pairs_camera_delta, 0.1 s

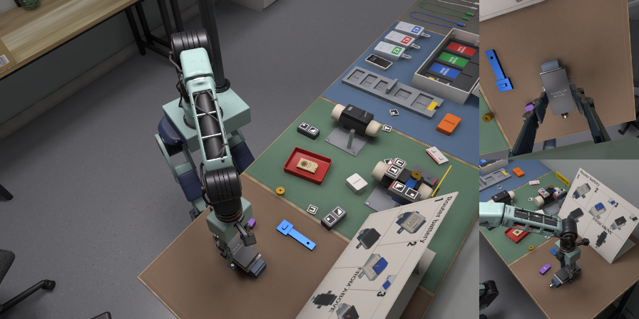R -9 229 943, 9 63 77, -65 62 -43, 54. Base. Camera 954, -9 -62 -78

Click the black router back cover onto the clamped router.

position x=+5 y=+2 z=+9 rotation rx=+0.3 ry=+0.1 rz=-0.1 grip=-11
